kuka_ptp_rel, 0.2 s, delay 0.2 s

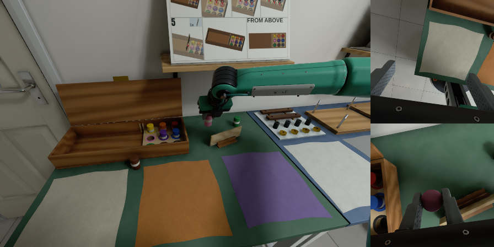R joints 121 46 -115 114 -100 70 -108, 622 -218 125, 50 -3 -86, -5 -100 1, 30. L joints -13 137 36 96 137 -98 30, 481 344 358, 0 0 -100, 0 -100 0, 110. Torso joints 456. Base. Head -12 36. Camera 140 -18 463, 79 -17 -59, -21 -98 0

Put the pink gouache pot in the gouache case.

R: PTP_REL {A1 -0.74, A2 -5.30, A3 0.93, A4 -1.98, A5 0.48, A6 0.42, A7 3.30}
R: GRIP(19.7)
L: PTP_REL {A1 0.02, A2 0.03, A3 0.02, A4 -0.06, A5 0.03, A6 -0.06, A7 -0.02}
